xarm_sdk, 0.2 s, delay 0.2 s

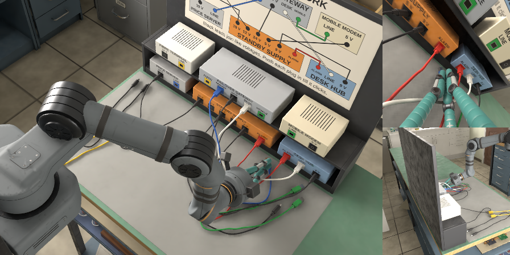R 649 -293 27, 94 -8 -33, 33 -2 94, 4. Base. Camera -140 -593 1257, 48 36 -80, 64 -77 4
arm.set_servo_cartesian([648.6, -292.8, 26.8, 109.3, 0.1, 85.3])
arm.set_gripper_position(29)
base.move(0.0, 0.0, 0.0)

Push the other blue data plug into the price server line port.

arm.set_servo_cartesian([637.7, -289.5, 27.4, 110.0, 0.1, 82.4])
arm.set_gripper_position(49)
